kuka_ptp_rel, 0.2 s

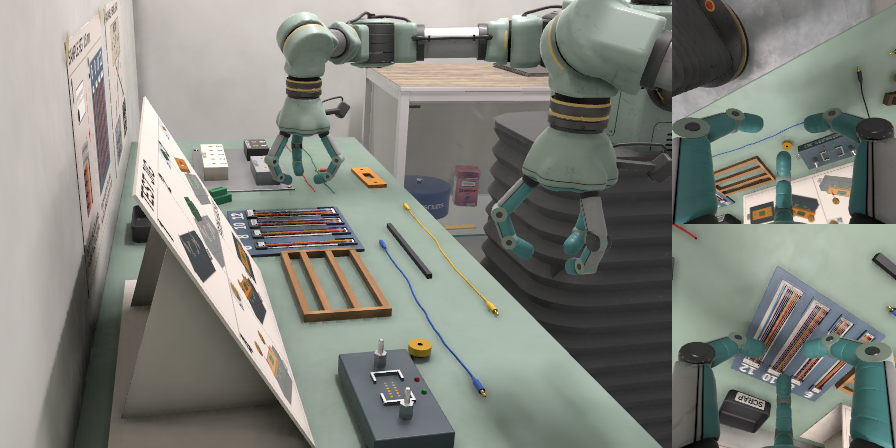R joints 86 25 -82 83 -136 119 108, 560 -125 76, 0 -2 -100, 1 100 -2, 45, tips 0 -30 133, 26 15 133, -26 15 133. L joints 93 79 -80 120 -127 126 92, 367 408 139, 0 0 -100, -6 100 0, 49, tips 0 32 133, 28 -16 133, -28 -17 134. Torso joints 264. Base. Camera 767 1077 446, -21 -92 -35, -98 21 3

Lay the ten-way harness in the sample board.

R: PTP_REL {A1 0.37, A2 6.84, A3 0.82, A4 9.64, A5 0.86, A6 1.71, A7 1.90}
R: GRIP(44.7)
L: PTP_REL {A1 -0.04, A2 0.03, A3 -0.01, A4 -0.09, A5 0.01, A6 -0.06, A7 -0.08}
L: GRIP(49.3)
